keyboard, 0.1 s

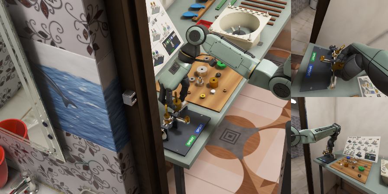R -16 1245 1284, 1 100 -1, -84 0 -55, 25, tips 18 34 148, 32 78 150, 8 79 149, -13 48 74. Camera 1347, -7 68 73, 99 10 0

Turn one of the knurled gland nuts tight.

> a1 f1 e8 x15 thumb 1 4 -4 index -1 -2 -2 middle 0 -2 -2 ring 0 1 -1
